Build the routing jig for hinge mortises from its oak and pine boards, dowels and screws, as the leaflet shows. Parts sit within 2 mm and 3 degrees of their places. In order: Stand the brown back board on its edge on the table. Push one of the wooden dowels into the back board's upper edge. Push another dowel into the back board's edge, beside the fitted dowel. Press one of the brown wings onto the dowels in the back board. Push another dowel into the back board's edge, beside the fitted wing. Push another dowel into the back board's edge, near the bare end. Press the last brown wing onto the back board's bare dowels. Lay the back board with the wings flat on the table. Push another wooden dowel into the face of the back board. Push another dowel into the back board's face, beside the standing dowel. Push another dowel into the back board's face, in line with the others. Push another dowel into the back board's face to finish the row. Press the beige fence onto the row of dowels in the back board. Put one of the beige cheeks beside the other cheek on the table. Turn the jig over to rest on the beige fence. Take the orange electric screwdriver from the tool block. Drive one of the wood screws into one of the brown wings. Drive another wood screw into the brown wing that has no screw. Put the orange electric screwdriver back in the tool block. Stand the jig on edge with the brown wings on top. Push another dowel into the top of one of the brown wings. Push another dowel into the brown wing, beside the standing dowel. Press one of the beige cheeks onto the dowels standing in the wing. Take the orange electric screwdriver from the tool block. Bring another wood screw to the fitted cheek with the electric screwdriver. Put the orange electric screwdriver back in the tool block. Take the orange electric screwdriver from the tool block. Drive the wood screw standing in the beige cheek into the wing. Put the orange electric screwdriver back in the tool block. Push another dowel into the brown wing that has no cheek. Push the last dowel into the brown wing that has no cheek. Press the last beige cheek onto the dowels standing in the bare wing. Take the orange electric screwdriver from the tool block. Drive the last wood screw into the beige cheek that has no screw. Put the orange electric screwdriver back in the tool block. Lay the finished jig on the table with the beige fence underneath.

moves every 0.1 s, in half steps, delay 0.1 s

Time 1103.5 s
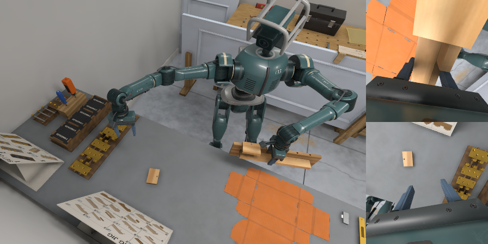C553 R438701379502598479400500492066e484665447 L616726362500600500517500599058e681655396

B499510507
B499510508
B499511508
B499510508
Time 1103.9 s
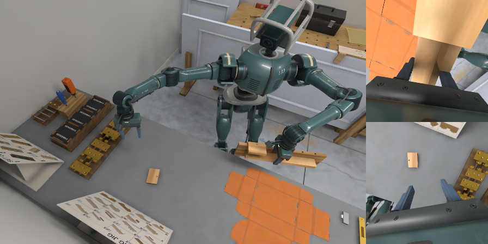C553 R445701376502598479400500490066e489665444 L623725362500600500515500599058e688655398

B500510507
B500509507
B499508506
B499507505
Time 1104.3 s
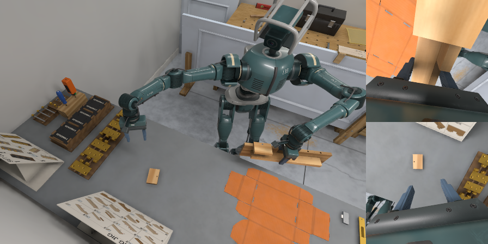C553 R451701372502598479401500488066e494665442 L630726363500600500513500599058e694655400

B499505504
B500504503
hold
hold
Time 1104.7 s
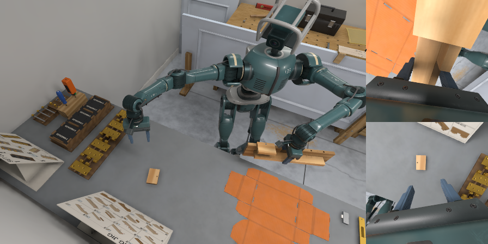C553 R455701370503598479401500487066e497665441 L634726363500600500512500599058e697655401

B500501501
B500503502
B499504503
B499505504
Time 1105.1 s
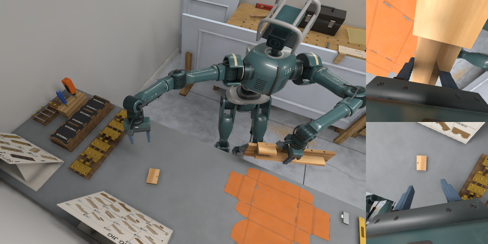C553 R456701370503598479401500487066e498665440 L634725363500600500511500599058e698655401

B499507505
B500509506
B500509507
B499510507
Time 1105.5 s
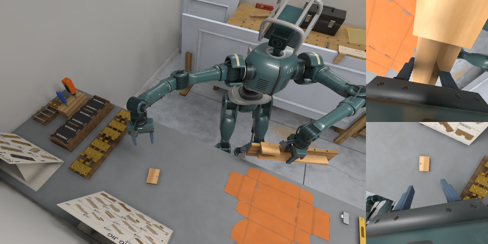C553 R461701368503598479401500485066e501665439 L639725364500600500510500600058e702655403

B499510507
B499510508
B499510508
B499510508
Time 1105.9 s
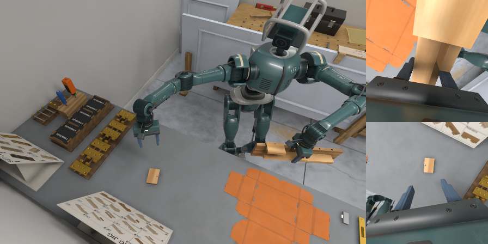C553 R467701365504598479401500483066e506665437 L646725365500600500508500600058e708655405

B499510507
B499510507
B499509506
B500507506
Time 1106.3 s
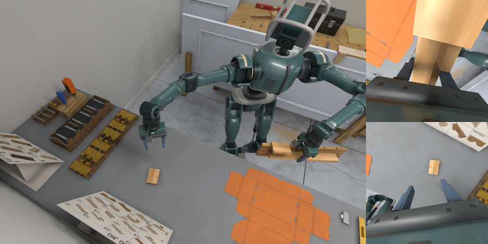C553 R474701362504598479402500481066e512665435 L652726366500600500506500600058e714655408

B500505504
B500504503
B499503502
hold
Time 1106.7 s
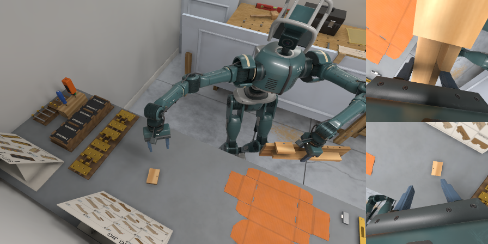C553 R478701360504598479402500480066e515665433 L657726366500600500504500600058e717655409

B500503502
B500506505
B500508506
hold
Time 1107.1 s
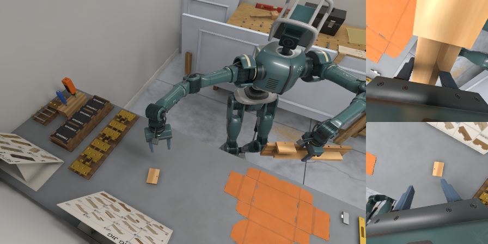C553 R480701360505598479402500479066e517665433 L658725367500600500504500600058e719655410

hold
B501500501
B503500502
B505501504
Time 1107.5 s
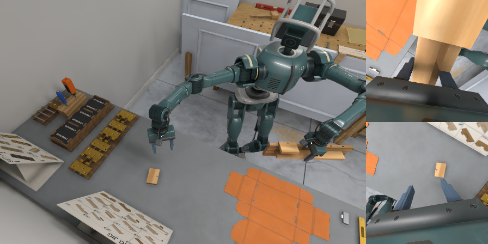C553 R483701358505598479402500478066e519665432 L661725367500600500503500600058e721655411

B507501505
B508501505
B508501506
B509502506
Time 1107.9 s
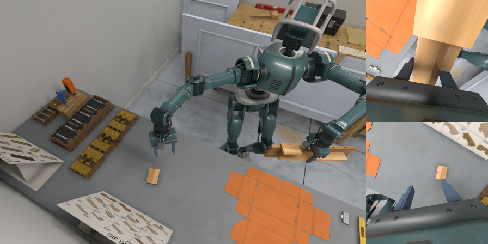C553 R485701355505598479403500477066e520665428 L664725365500600500502500600058e723655409

B510502507
B510502507
B510502508
B510502508
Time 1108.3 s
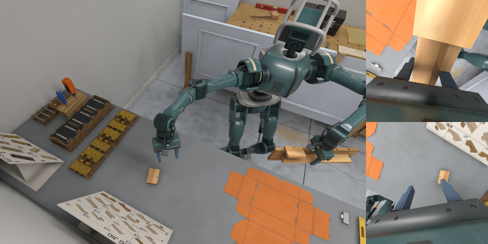C553 R490701347505598480403500475066e523665422 L668726361500600500499500600058e726655407

B510502507
B510502507
B510502507
B509502506
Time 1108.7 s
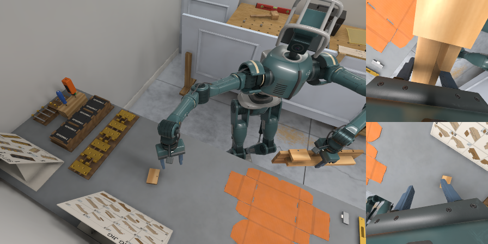C553 R494701339506598480404500473066e525665415 L672726358500600500497500600058e729655405

B508501505
B507501505
B505501504
B504501503
